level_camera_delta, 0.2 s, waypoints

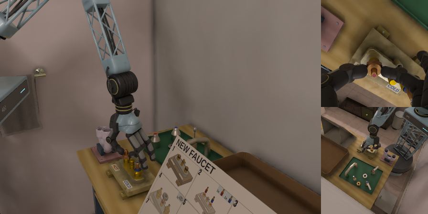R -132 570 973, 1 100 -1, 89 -1 -46, 24, tips 0 -25 158, 30 95 176, 0 22 160, -30 95 177. Camera 1453, 0 36 93, 100 1 0

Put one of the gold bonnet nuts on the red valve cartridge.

R500500500501457501502t500499500i500501500m500501500r500500500
